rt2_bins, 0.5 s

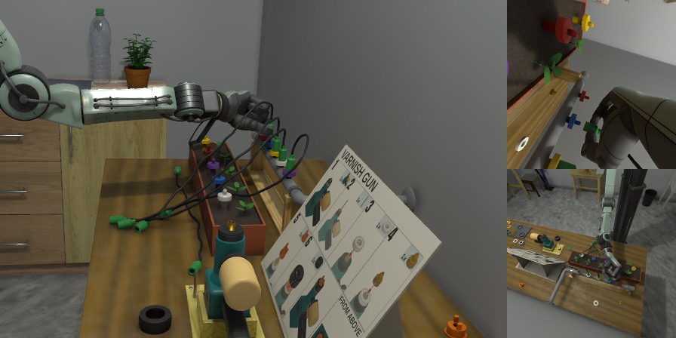R 322 734 172, 59 73 -34, -75 65 9, 3, tips 23 40 128, 24 69 130, 8 54 76, -13 51 67. Base. Camera 1332 -272 564, -69 64 -33, 66 74 7

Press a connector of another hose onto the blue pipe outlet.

0 128 128 128 128 128 128 255 128 128 128 128 128 128 128 128 128 128 128 128 128 128 128
